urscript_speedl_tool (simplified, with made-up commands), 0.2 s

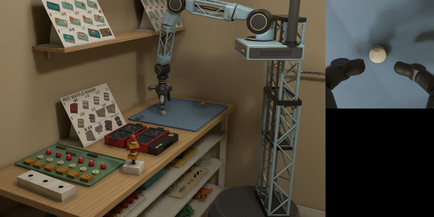R 3 773 2553, 2 100 8, 11 -8 99, 47, tips 0 -36 158, 30 123 158, 0 34 160, -30 124 157. Camera 825, 0 29 96, 100 0 0

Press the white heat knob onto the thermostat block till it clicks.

speedl(in_tool([-0.002, -0.005, 0.050, 0.00, 0.00, 0.00]), a=5)
rq_move(177)
set_thumb([0.000, 0.000, 0.000])
set_index([0.000, 0.000, 0.000])
set_middle([0.000, 0.000, 0.000])
set_ring([0.000, 0.000, 0.000])
